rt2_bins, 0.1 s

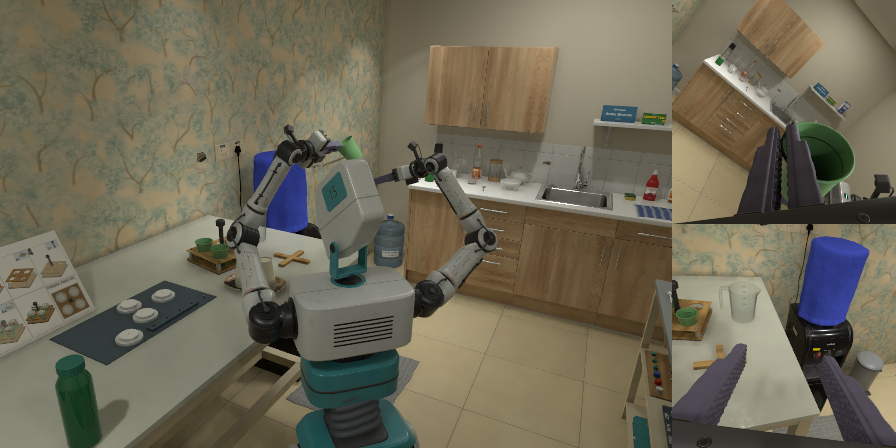R 538 -290 1459, 82 39 -41, 43 -90 0, 76. L 493 -93 1604, 62 -78 -7, -45 -43 78, 6. Base. Camera -1095 410 1920, 90 -29 -34, -30 -95 2

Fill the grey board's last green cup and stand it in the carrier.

0 128 128 128 128 128 128 103 129 125 108 155 121 122 255 128 128 128
